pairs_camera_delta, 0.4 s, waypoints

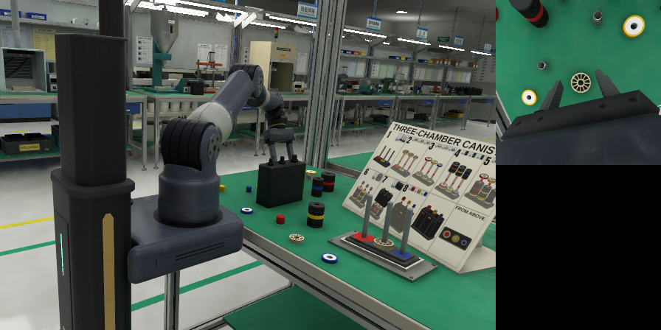R 131 -15 1479, 16 98 -14, -85 7 -52, 65. Base. Camera 413, 7 -97 -25

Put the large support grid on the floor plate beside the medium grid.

position x=-2 y=+3 z=+9 rotation rx=+0.4 ry=-1.2 rz=-0.4 | base forward=+0 left=+0 turn_left=+0.0
